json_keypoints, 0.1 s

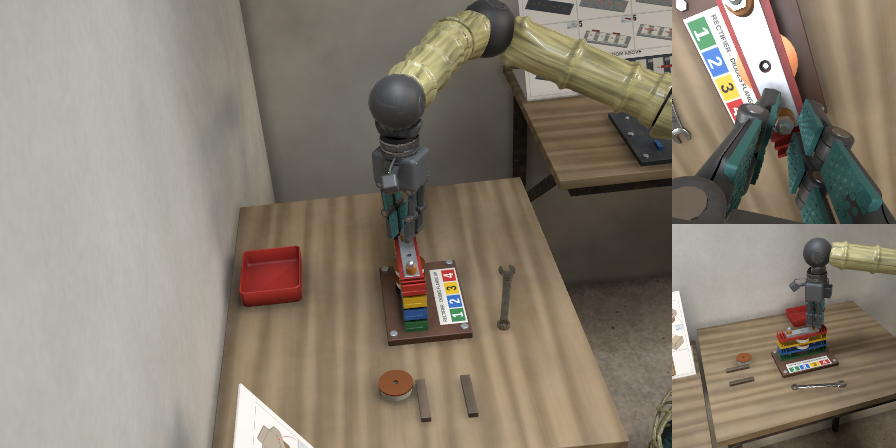R 740 -181 140, 1 0 -100, 67 -74 0, 19. Camera 1057 947 951, -14 -82 -56, -96 24 -11
{"arm": {"points": [738.9, -181.5, 260.5, 727.1, -166.6, 140.4, 753.1, -195.6, 140.5]}}

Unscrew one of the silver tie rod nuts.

{"arm": {"points": [739.8, -181.6, 259.9, 735.6, -162.4, 139.9, 745.8, -200.1, 139.9]}}
